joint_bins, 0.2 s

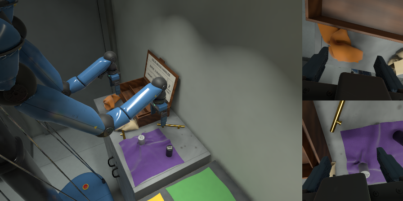R joints -11 28 79 0 -107 11, 585 -115 138, 0 0 -100, 0 -100 0, 94. L joints 6 10 105 0 -115 -6, 481 257 137, 0 0 -100, 0 -100 0, 94. Torso joints 845. Base. Camera 189 -724 880, 38 66 -65, 87 -50 0

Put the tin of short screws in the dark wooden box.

128 126 132 128 127 126 255 128 127 130 128 127 128 255 128 128 128 128
